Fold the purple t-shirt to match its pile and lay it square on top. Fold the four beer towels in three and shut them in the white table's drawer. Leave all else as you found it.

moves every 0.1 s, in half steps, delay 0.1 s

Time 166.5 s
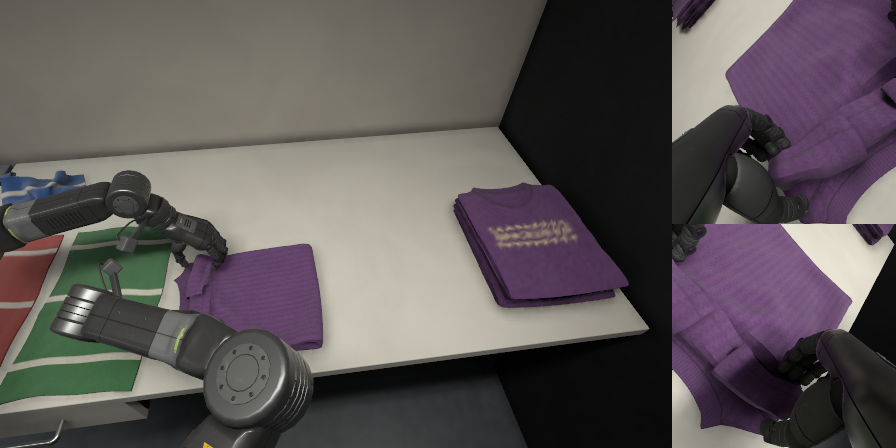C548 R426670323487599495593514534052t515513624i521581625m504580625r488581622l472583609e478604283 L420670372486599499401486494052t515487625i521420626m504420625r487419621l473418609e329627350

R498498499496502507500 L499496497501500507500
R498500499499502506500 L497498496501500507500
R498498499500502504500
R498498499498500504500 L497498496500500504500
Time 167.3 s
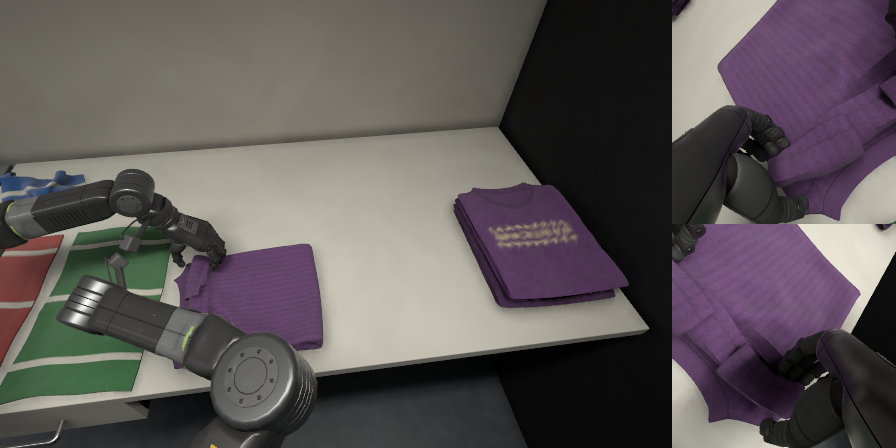C548 R424670324480598493592521532052t515513624i521581625m504580625r488581622l472583609e479605283 L418670372479598499402479493052t515487625i521420626m504420625r487419621l473418609e331625350

R487498495499500502500 L487498495499500502500
R482498495 L482498495
R480498496e485510510 L480496496
R478498495e487518511 L478496495
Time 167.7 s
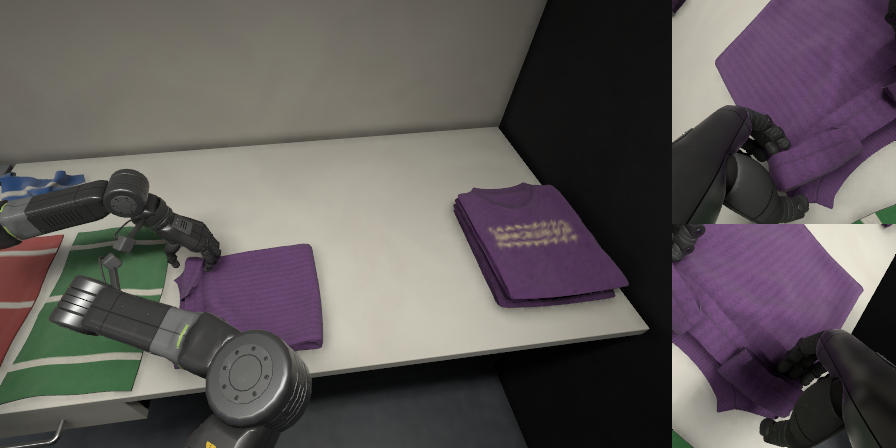C548 R421670323479598492592522532052t515513624i521581625m504580625r488581622l472583609e477606284 L415670371478598498403478493052t515487625i521420626m504420625r487419621l473418609e329625350

R480496496 L481496494
R484496496 L484496496
R487496495 L489496496
R491498495 L491498495501500503500
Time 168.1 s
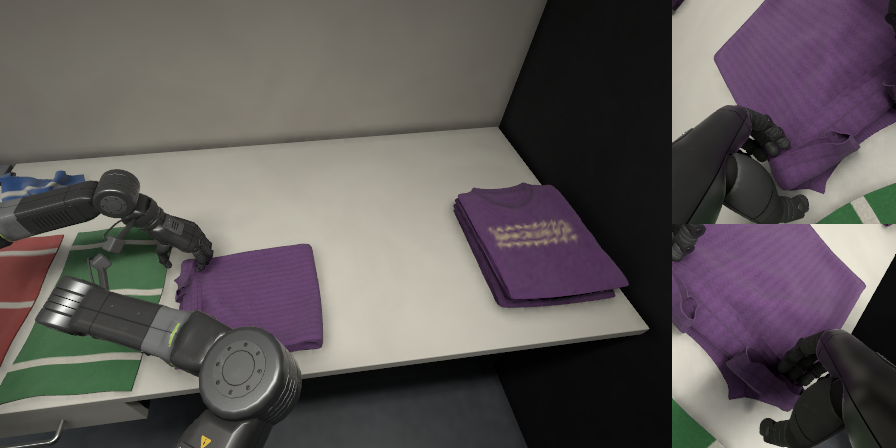C548 R417670323479598492592522532052t515513624i521581625m504580625r488581622l472583609e474608286 L411670371478598498403478493052t515487625i521420626m504420625r487419621l473418609e325625349

R495498497
hold
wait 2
R497498496 L496498498
R495500497501500503500 L493498496
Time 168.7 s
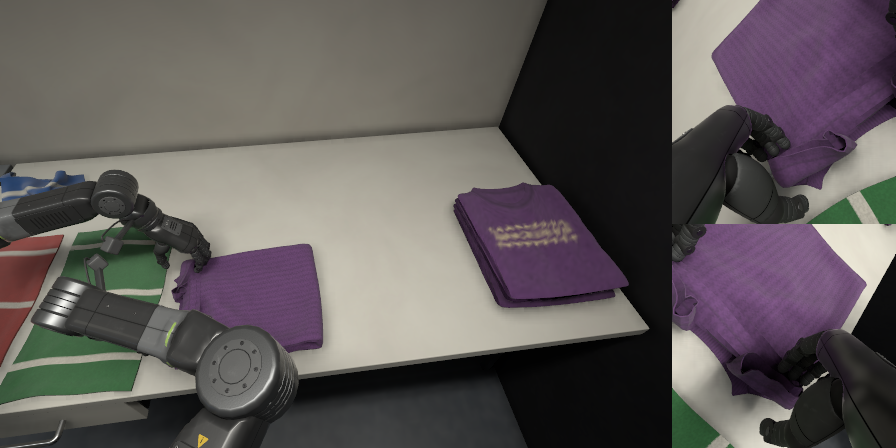C548 R416670323479598492592522532052t515513624i521581625m504580625r488581622l472583609e473608286 L410670370477597499403477493052t515487625i521420626m504420625r487419621l473418609e324625349

R490500497 L489498496
R486500497 L487500495
R481500497 L483500493499500502500
R480500496501500503500 L481500494
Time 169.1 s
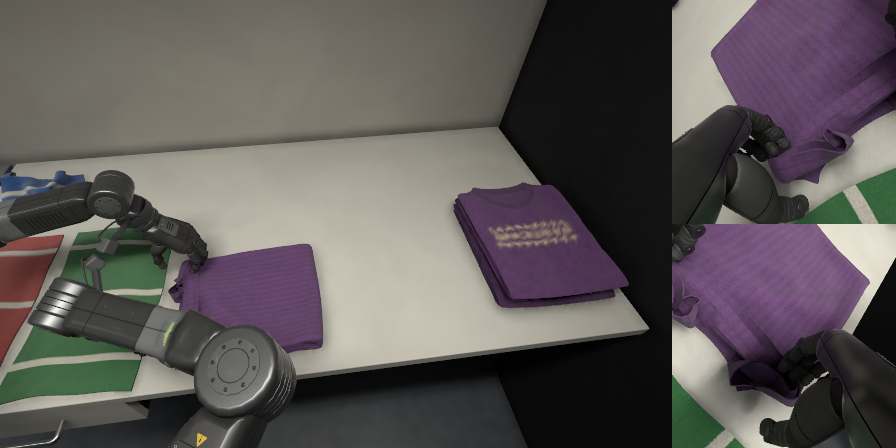C548 R414670322478597492592523532052t515513624i521581625m504580625r488581622l472583609e472608287 L408670370477597499403477493052t515487625i521420626m504420625r487419621l473418609e322625348

R480500496 L480500496
R480500496498500504500 L480500496501500503500
R480500496 L478498495
R481500494499500502500 L478498495501500503500
